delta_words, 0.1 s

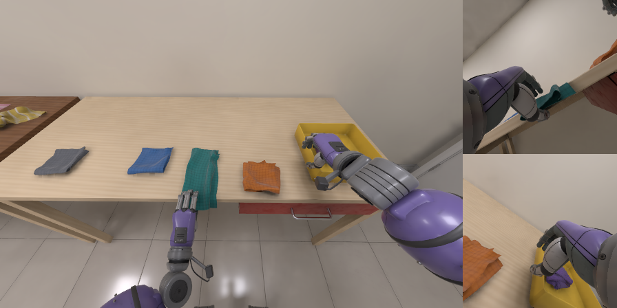R 242 363 323, -1 90 45, 0 -45 90, 44, tips 15 17 124, 21 76 125, 4 76 125, -12 77 122. L -122 495 230, 1 42 91, 0 91 -42, 43, tips 15 -18 124, 21 -76 126, 4 -76 125, -13 -75 122. Base. Head 0 48. Camera 1291, 0 74 67, 100 0 0

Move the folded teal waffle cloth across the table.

R right 0 close 1t500500500i500500500m500501500r500501500 L left 1 up 3 near 3 close 9t500496500i500506500m500505500r500505500
